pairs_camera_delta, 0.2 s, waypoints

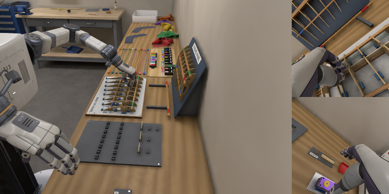R -221 146 481, -1 85 53, 100 4 -6, 96, tips 15 -12 123, 21 106 124, 4 106 125, -13 107 122, -28 104 102. L -96 -73 1245, 5 85 52, -99 -1 12, 0, tips 15 -40 124, 23 -53 125, 6 -53 125, -10 -42 56, -22 -42 51. Base. Camera 646, 1 -84 -54

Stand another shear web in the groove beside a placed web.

R: position x=+0 y=+0 z=+0 | L: position x=+0 y=+4 z=+3 rotation rx=+0.1 ry=-1.1 rz=-0.6 grip=+1 thumb thumb_x=+1 thumb_y=-13 thumb_z=-5 index index_x=-1 index_y=+6 index_z=-2 middle middle_x=+0 middle_y=+6 middle_z=-3 ring ring_x=+0 ring_y=+0 ring_z=+0 little little_x=+1 little_y=+1 little_z=+1 | base forward=+0 left=+0 turn_left=+0.0
